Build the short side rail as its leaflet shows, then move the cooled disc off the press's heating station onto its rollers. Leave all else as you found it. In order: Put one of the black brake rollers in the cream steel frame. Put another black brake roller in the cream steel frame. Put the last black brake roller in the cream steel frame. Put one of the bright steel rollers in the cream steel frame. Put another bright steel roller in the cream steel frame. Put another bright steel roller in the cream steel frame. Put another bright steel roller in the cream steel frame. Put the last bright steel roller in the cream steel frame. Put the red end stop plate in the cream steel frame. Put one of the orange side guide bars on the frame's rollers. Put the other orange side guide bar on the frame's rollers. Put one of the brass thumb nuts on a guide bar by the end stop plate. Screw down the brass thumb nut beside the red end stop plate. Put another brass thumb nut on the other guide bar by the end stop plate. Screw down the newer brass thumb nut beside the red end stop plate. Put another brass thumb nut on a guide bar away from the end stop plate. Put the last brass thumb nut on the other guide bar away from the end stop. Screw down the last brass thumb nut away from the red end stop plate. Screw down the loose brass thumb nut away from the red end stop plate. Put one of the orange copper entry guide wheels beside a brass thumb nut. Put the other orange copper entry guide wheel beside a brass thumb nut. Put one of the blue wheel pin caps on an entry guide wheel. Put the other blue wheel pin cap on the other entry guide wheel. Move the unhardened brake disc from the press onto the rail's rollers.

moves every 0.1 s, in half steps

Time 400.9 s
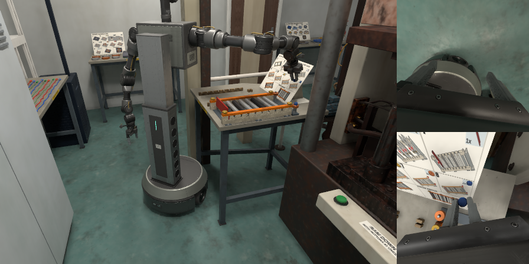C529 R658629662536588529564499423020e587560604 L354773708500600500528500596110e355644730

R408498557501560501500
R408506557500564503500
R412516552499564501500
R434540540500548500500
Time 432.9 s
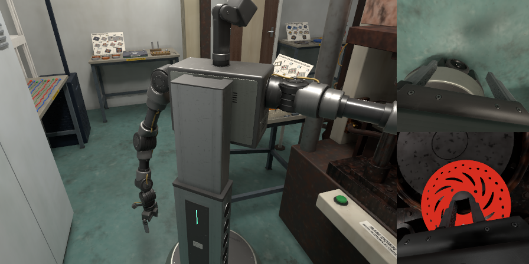C529 R745653433547586520538500407029e657579396 L426793503500600500527500596110e428664525

R498500504499500502500
R497500505
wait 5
R499490506
R499478506
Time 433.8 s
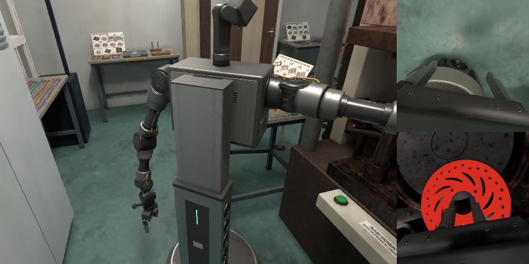C529 R745653433546587519538500407030e657579396 L426793503500600500527500596110e428664525

R499468506
R497466501500500500500e498502499
R495474497
hold
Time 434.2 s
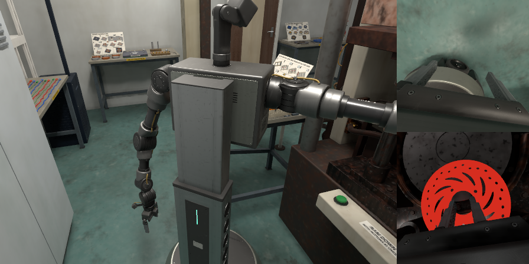C529 R745648434546587519538500408031e657579396 L426793503500600500527500596110e427664525

hold
R499494502
hold
hold
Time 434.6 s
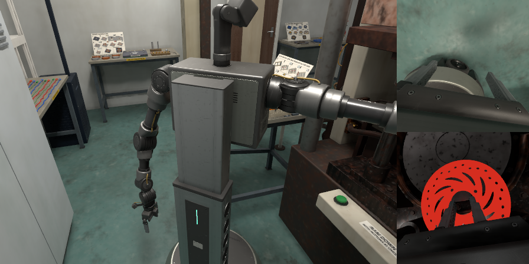C529 R745648434546587519538500407031e657579396 L426793503500600500527500596110e427664525

R451492486
R405492471501498498500
R380490464
R378488469501496498500e411510421
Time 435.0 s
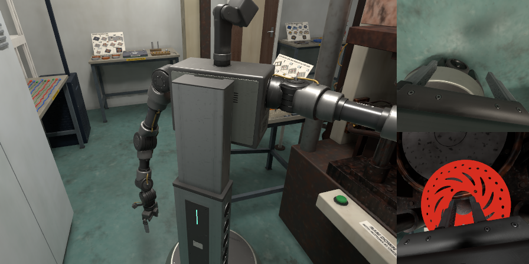C529 R730648429546587519538500408031e646580384 L426793503500600500527500596110e428664525

R381490486500492500500e416514434
R382494502500488500500
R382496520500480500500
R382496535502474501500e437504464
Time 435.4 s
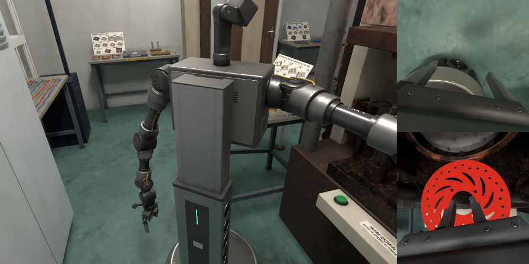C529 R707648428544587522546499411031e630581372 L427793503500600500527500596110e428664525

R393494554502468501500e455506474
R406494569500462500500e476506486
R423496579500452500500
R433496586502444501500
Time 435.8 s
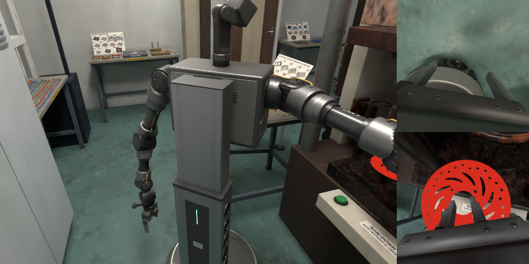C529 R687648440536587533568500427031e625582369 L426793503500600500527500596110e427664525

R442496590502440501500
R444494595502440501500e545502526
R448494601501444498500e558506536
R453494606501452498500
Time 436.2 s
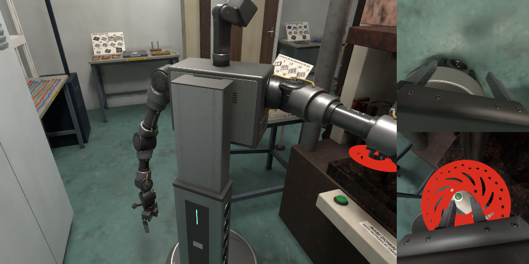C529 R676648459520587545592500460031e633583374 L426793503500600500527500596110e428664525

R459494611502458501500
R463492613502464501500
R463492615503468499500
R464492614501470498500
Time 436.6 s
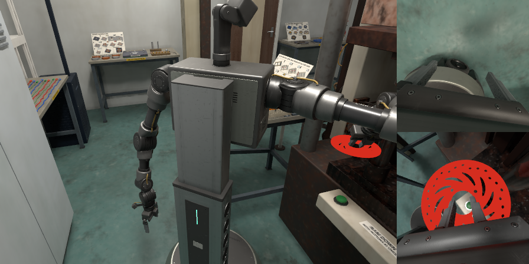C529 R668648483506587549599500487031e651581389 L426793503500600500527500596110e428664525

R463492613500472500500
R460492614502476501500
R457494610502482501500
R456492608503486499500
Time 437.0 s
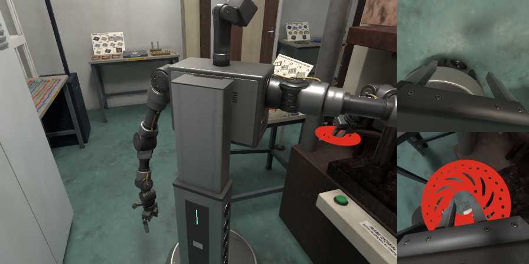C529 R660648506497587549600501504031e666579412 L426793503500600500527500596110e428664525

R453490609503486499500
R453492606500486500500
R450492607500488500500e530488625 Le499500502
R448490606503488499500e521486625
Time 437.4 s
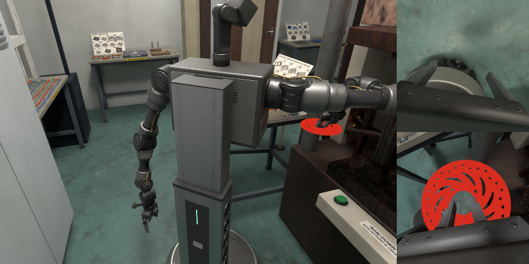C529 R649648529493587549599501514031e675577438 L426793503500600500527500596110e428664525

R443488602503492499500e510484624
R439486597502496501500
R434486593
R432484594
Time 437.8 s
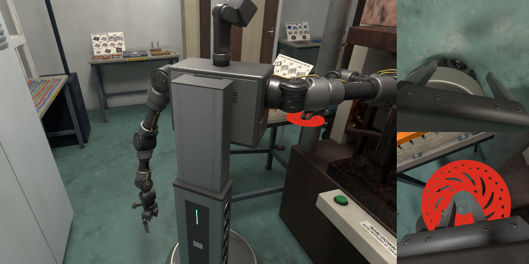C529 R637647550491587549598501517032e675575465 L426793503500600500527500596110e428664525

R428484592
R428484592
R428486592
R429486590e453486609
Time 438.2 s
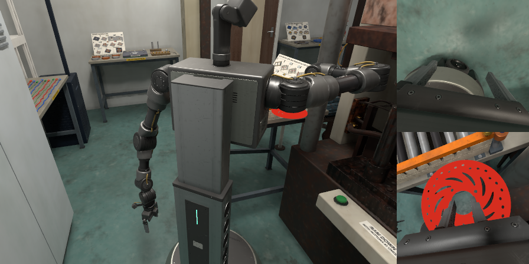C529 R622645569491587549598500517032e668574491 L426793503500600500527500596110e428664525

R429486590e447486603
R426486591e441488598
R427490589e433490597
R427492589
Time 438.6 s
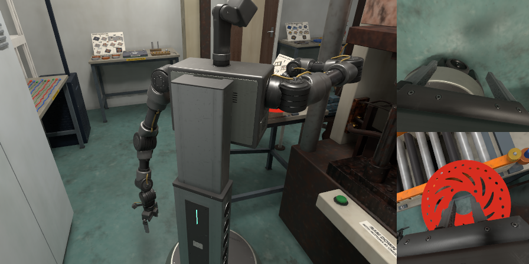C529 R607644589491587548598501517032e655572512 L426793503500600500527500596110e427664525

R426494587
R424494586
R426496587
R425496589
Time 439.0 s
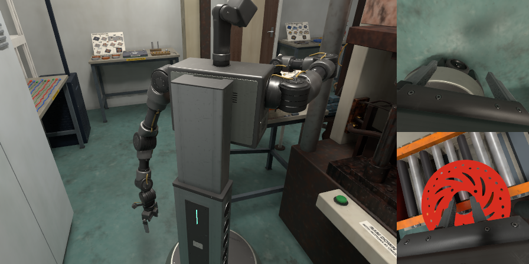C529 R591645607491587548598501518032e638572529 L426793503500600500527500596110e427664525

R431500585
R440504580
R457512573
R473518562
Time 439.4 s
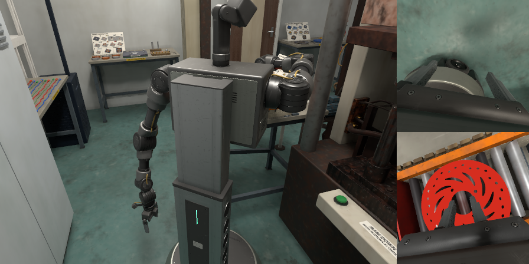C529 R577648624491587548598501518032e618575541 L426793503500600500527500596110e427664525

R492512536503500499500
R500500513
hold
hold
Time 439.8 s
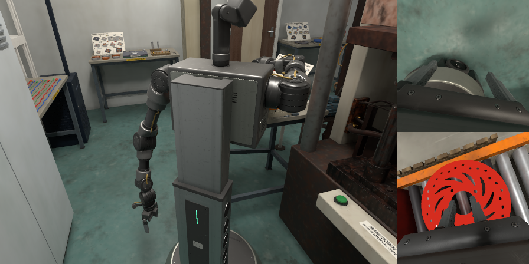C529 R576650629491587549598500518032e612577543 L426793503500600500527500596110e427664525

hold
R501494498
hold
R500498496
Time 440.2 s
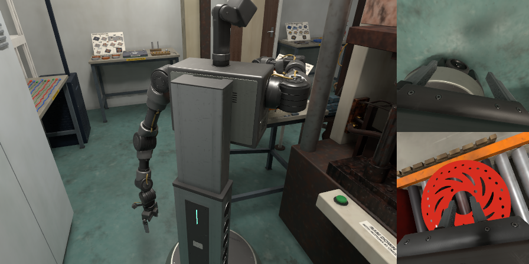C529 R576650629491587549598500518032e612577543 L426793503500600500527500596110e427664525

R499508493
R498518490
R496524489500498500500
R498520490
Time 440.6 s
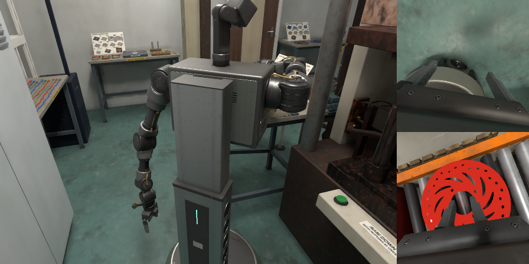C529 R576654628491587549598500518032e613580543 L426793503500600500527500596110e427664525

R499514493
R500508496
R499506497
R499504497502500501490
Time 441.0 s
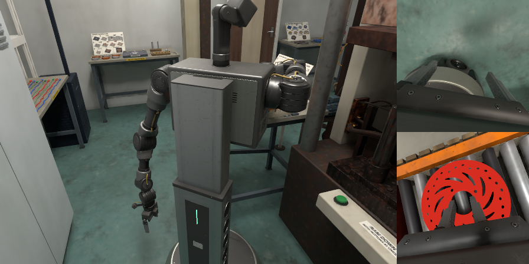C529 R576657627491587549598500518032e613582542 L426793503500600500527500596110e427664525

R499502497498500499490
R499502497496500498490 L500500500
hold
hold
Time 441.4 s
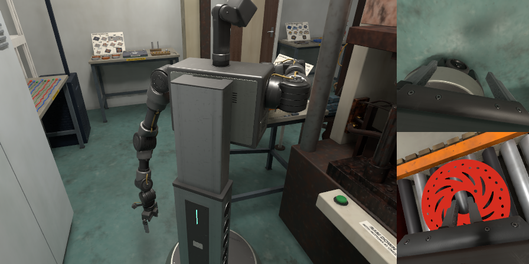C529 R575658627491587549598500518022e613582543 L426793503500600500527500596110e428664525

hold
hold
hold
R503482488
R504462478498500499540
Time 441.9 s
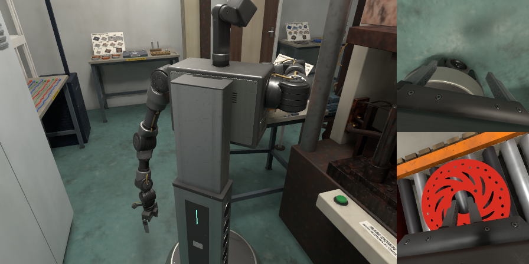C529 R576657627491587548598500518022e614581542 L426793503500600500527500596110e428664525

R499444464500500500540
R490438456500500500540
R478432448499500502540
R468426441497500501540
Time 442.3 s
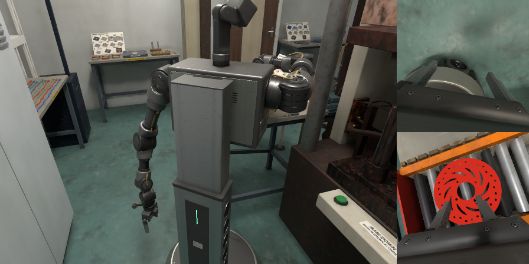C529 R574644618491587548598500518062e620573540 L426793503500600500527500596110e428664525

R465422437498500499540e512440488
R465426437500500500533e508440488
R479452459500500500500e503462493
R494484484
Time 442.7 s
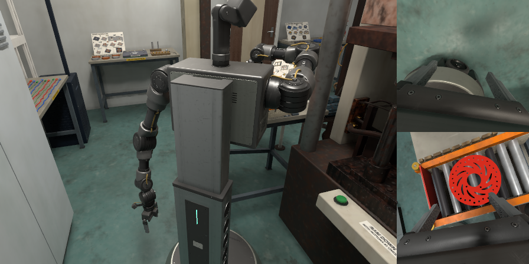C529 R567630606491587549598500518110e623563537 L426793503500600500527500596110e428664525

R500500500
hold
hold
hold
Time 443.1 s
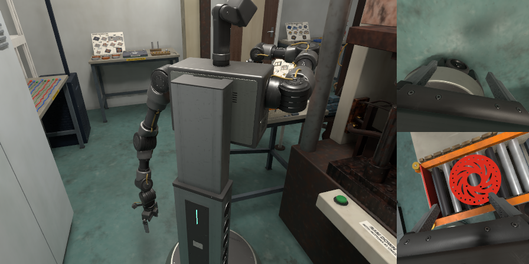C529 R568630606491587548598500518110e622563537 L426793503500600500527500596110e428664525

hold
hold
hold
hold
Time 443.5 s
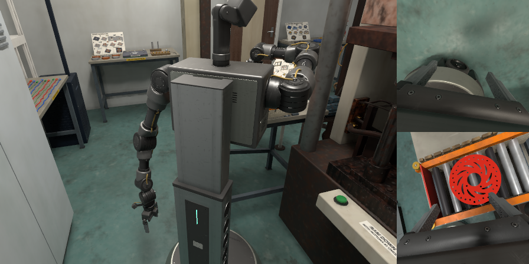C529 R568630606491587548598500518110e622563537 L426793503500600500527500596110e428664525

hold
hold
hold
hold
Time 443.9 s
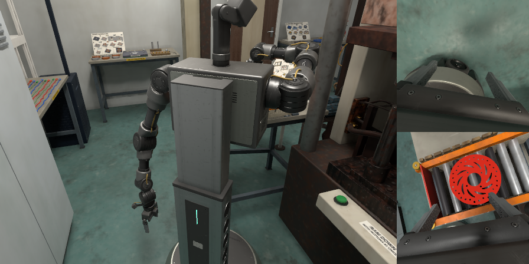C529 R567630606491587548598500518110e622563537 L426793503500600500527500596110e428664525

hold
hold
hold
hold
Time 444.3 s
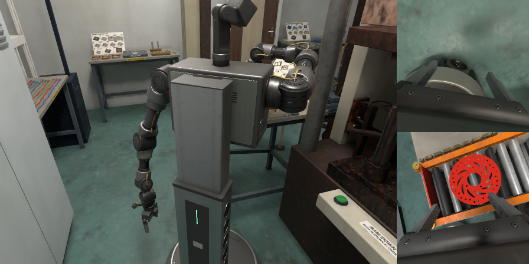C529 R567630606491587548598500518110e622563537 L426793503500600500527500596110e428664525

done
